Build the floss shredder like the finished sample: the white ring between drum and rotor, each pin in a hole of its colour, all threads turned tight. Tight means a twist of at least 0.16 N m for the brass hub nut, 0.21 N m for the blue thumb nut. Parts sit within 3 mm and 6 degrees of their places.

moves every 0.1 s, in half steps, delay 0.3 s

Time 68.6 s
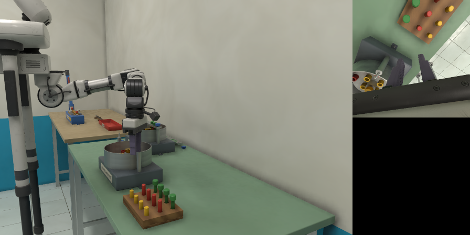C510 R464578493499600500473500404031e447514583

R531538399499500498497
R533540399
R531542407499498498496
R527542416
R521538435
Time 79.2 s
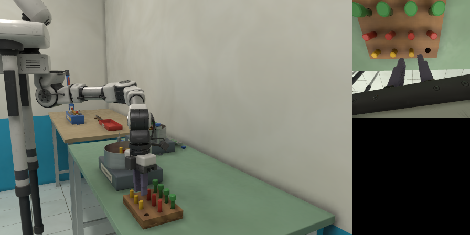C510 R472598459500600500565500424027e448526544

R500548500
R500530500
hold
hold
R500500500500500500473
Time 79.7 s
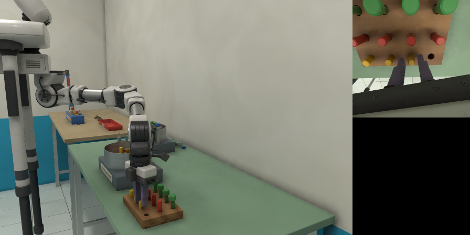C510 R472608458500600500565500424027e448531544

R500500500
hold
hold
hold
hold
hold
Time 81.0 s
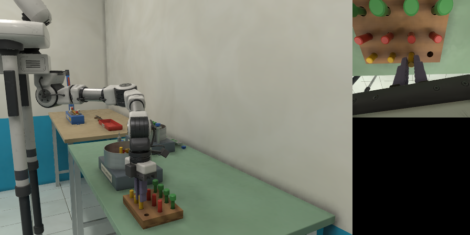C510 R472603459500600500565500424013e448529544

R469448591501498502500
R468458595
R467464599501498502500
R467466601
R467468601501498502500
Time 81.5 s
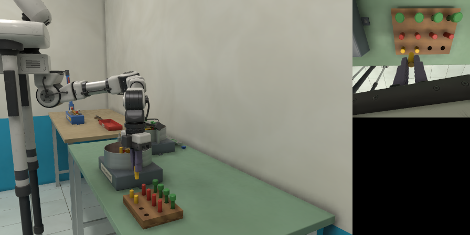C510 R466584476501600499566499425013e449517562

R467472601501498502500
R466476603
R466478603499498502500
R466484605
R466492605502498501500
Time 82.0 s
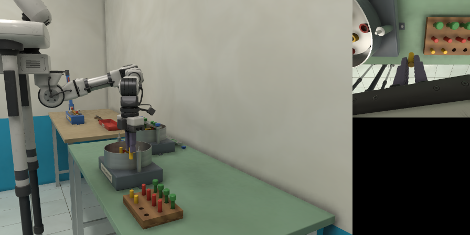C510 R457576502501600500567499426013e445509588

R466506603502498501500
R468520597
R475540578499498502500
R483554556
R490552528
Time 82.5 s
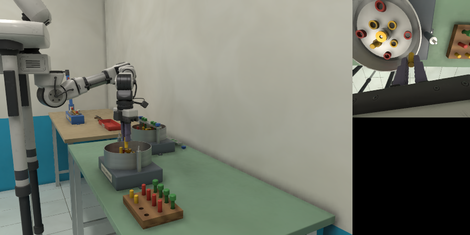C510 R448574529501600500568499427013e432506615

R495538511
R499520502
hold
hold
hold
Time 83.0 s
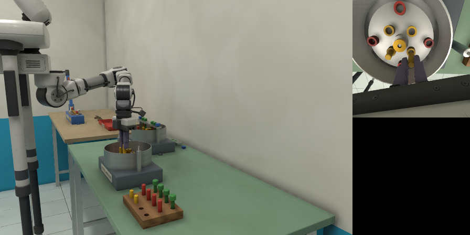C510 R445585539500600500568500427013e424512626

R500502500
R499504502
R499510502
R500516500
R500524500
R500528500
R500520500
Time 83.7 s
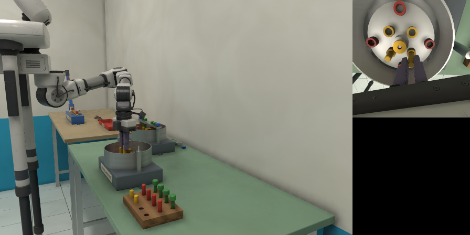C510 R445586539500600500568500427013e425512626

hold
R500502500
hold
hold
hold
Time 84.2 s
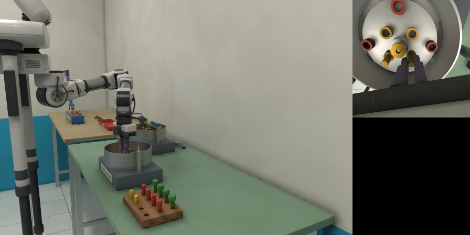C510 R445591539500600500568500427013e425515626

R500502500500500500511
hold
hold
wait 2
R500482500
R501458498
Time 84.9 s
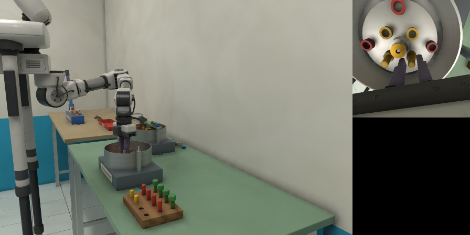C510 R445591539500600500569500427024e426515626

R504444485500502500500
R509442465500506500500
R519460435502512501500
R528484410500518500500
R532504395500522500500
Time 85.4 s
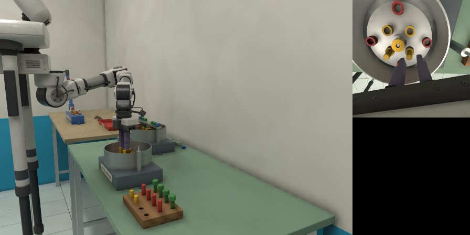C510 R445583537500600500568500426024e425511625

R531514390500522500500
R531520390501520498500
R533522393499520498500
R533524393498522499500
R533526393498522499500
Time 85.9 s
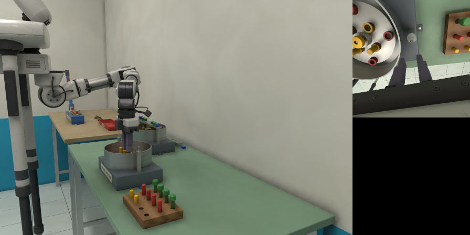C510 R453581513499600501554501416024e439511604

R532530395499520498500
R532532395499520498500
R530536402499520498500
R527540414499518498500
R520540439501512498500
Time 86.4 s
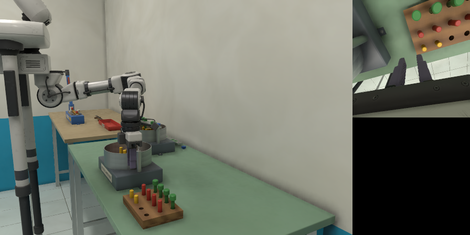C510 R461588485500600500538500407024e449517576

R513536466500506500500
R508524486498502499500
hold
R500502500
hold
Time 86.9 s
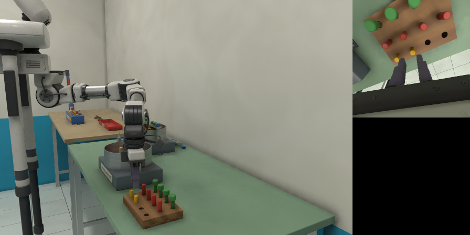C510 R466597469499600501527501404024e450525556

hold
R502522501
R502542501
R500554500
R500548500
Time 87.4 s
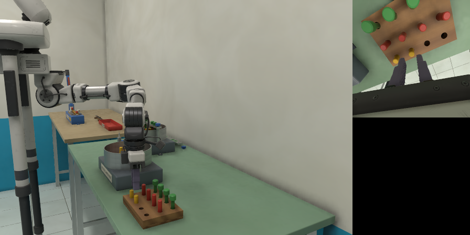C510 R466598468500600500527500404024e450526556

R500530500
hold
hold
R500500500500500500476
hold
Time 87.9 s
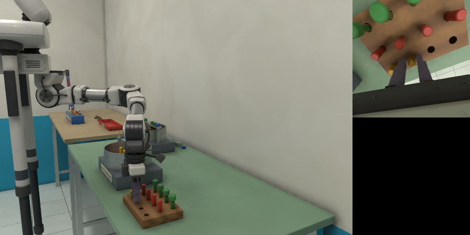C510 R467609468500600500527500404024e450531555

hold
hold
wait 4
R500474500
R499446502
R499418512
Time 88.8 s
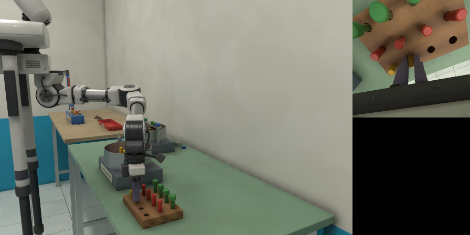C510 R466609468500600500527500404013e450531555

R495404526
R492400545500502500500
R491410566
R490422582
R488432592501502502500
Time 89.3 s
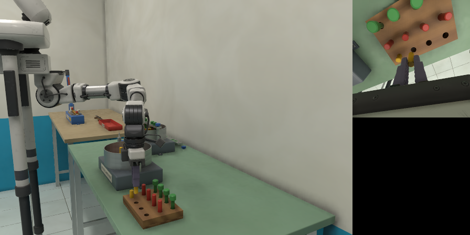C510 R466594471500600500527500404013e450523559

R486442598
R487448602
R486454606
R486458608502502501500
R487464610
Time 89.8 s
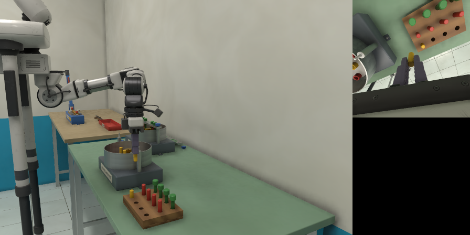C510 R463574492500600500525500403013e447511580

R487472612499502502500
R486490614499502502500
R485508612
R488538600502502501500
R490564582
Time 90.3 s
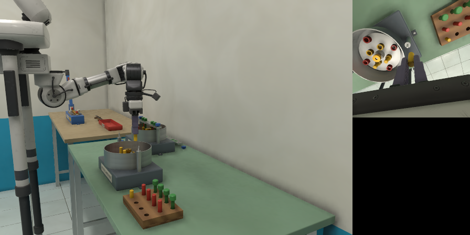C510 R460563520501600500524500403013e436506607

R493584556
R498586532
R498570514
R498546506
R499522502
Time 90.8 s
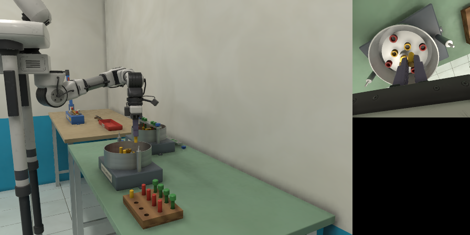C510 R456574543500600500523500403013e424513627

R500508500
hold
hold
R500500500
R500504500
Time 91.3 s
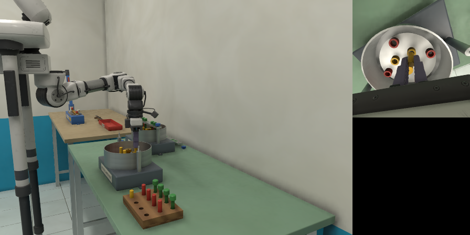C510 R456585545500600500523500403013e423518629

R500510500
R500518500
R500524500
R500528500
R500518500
R500508500
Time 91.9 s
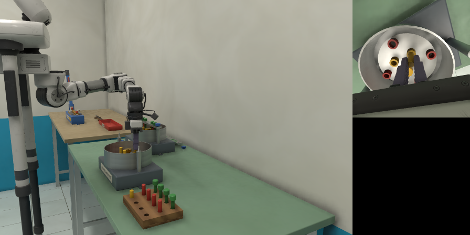C510 R456588545500600500523500403013e424519629

hold
hold
R500502500500500500511
hold
hold
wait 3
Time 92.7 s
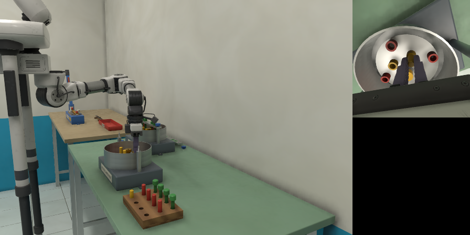C510 R456591545500600500523500403013e424521628

R500488500
R500468500
R500442494
R501420482500496500500
R503420457500492500500
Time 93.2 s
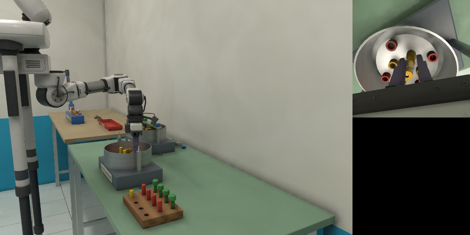C510 R456590545500600500523500403024e424521629

R505436429500486500500
R506458408499482502500
R508478399499480502500
R507494396500478500500
R508506394501478498500
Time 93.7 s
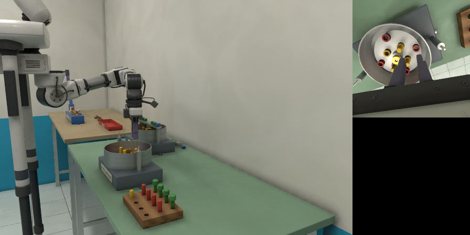C510 R457572535500600500530500405024e428512622

R507512396498480499500
R509518397498480499500
R508526399500478500500
R506536400500480500500
R506548408498482499500
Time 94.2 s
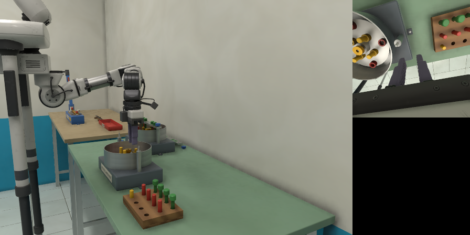C510 R459572508500600500548500412024e441509598

R508560417499484498500
R505568433499486498500
R504574453498490499500
R503568474498494499500
R501554488
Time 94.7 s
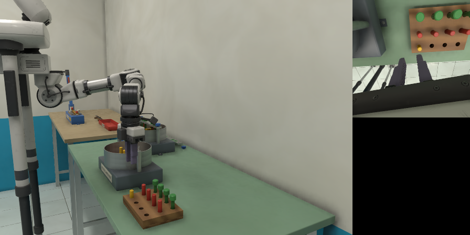C510 R461584483500600500562500421024e448514574

R500534494
R500514500500500500500
hold
hold
hold
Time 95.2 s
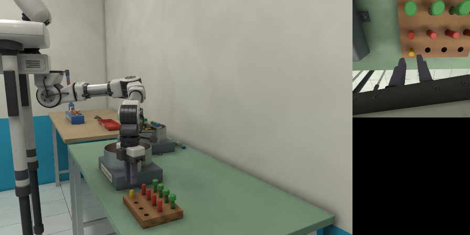C510 R461598478500600500565500424024e450522566

R500522500
R502542501
R502554501
R500548500
R498530499
R500510500
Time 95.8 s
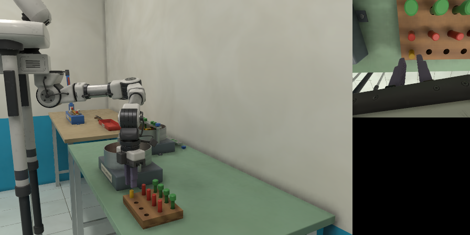C510 R461602478500600500565500424024e450525566

hold
R500500500500500500476
hold
hold
hold
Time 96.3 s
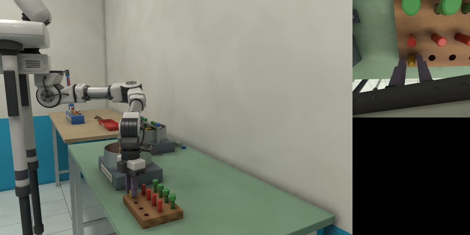C510 R461609478500600500565500424024e450528565

hold
hold
R500476500
R500450500
R498420506
R497404518
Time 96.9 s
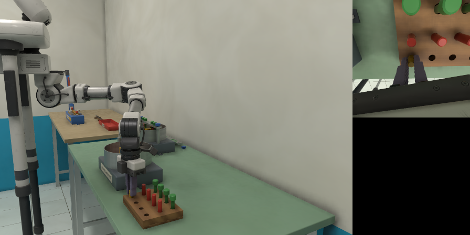C510 R461609478500600500565500424013e450528565

R496400538
R493408556
R488424575500498500500
R486438590
R486452598501498502500
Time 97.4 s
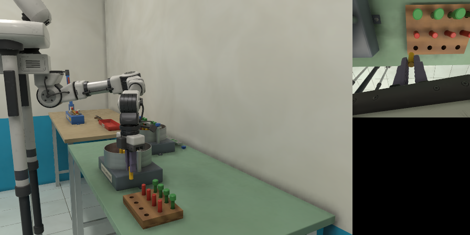C510 R461586484500600500565499424013e449517571

R487462604501498502500
R486474608
R485480610500498500500
R485486610
R485490610501496502500
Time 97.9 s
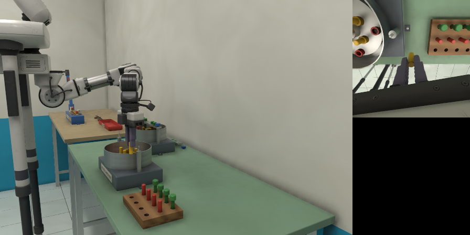C510 R457572508501600500566499425013e443507594

R485496610
R485502610
R484518606500498500500
R486536598
R491556574
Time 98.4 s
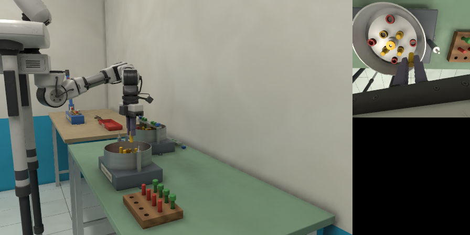C510 R453569537500600500568500426013e427506620

R493566548502500501500
R496558522
R500540508
R501520502
hold
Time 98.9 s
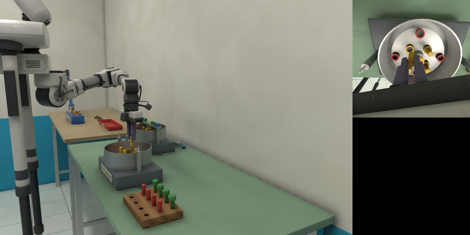C510 R450582556500600500568500427013e412512637

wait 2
R500502500
R500504500
R500510500
R500516500
R500524500
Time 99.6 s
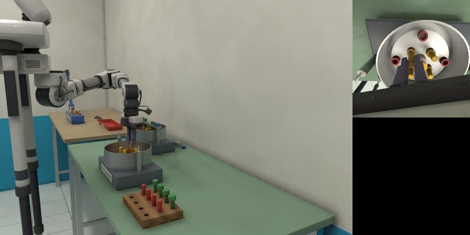C510 R450585557500600500568500427013e412515637

R500528500
R500520500
hold
hold
hold
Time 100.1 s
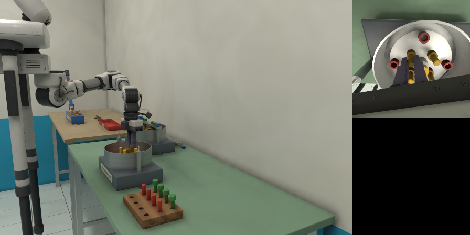C510 R450590557500600500568500427013e413517637

hold
hold
hold
hold
R500502500500500500511
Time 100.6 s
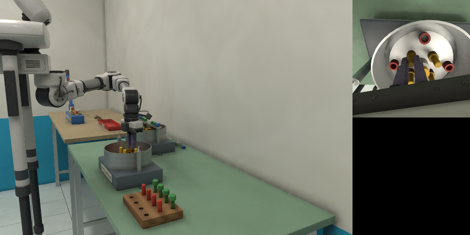C510 R450591557500600500568500427013e413518637

hold
hold
hold
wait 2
R500488500
R500468500
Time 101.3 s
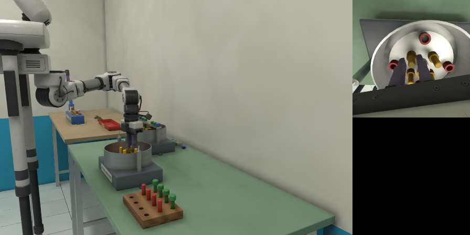C510 R450591557500600500568500427024e413518637

R503444495
R508422479
R516418457
R525434430500498500500
R532456411
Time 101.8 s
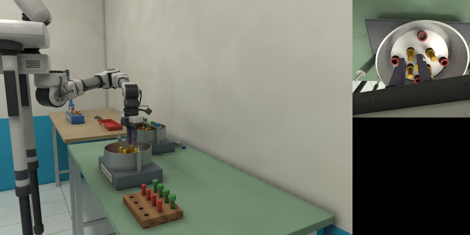C510 R450583556500600500568500427024e413515637

R535476402
R535488400
R536498398
R536504398500498500500
R536510398
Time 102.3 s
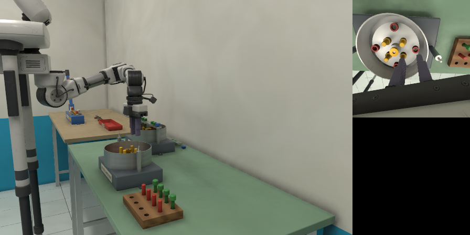C510 R458570536500600500569500428024e426507622

R538512398
R538516398499498498500
R537518400
R537520400
R537522400
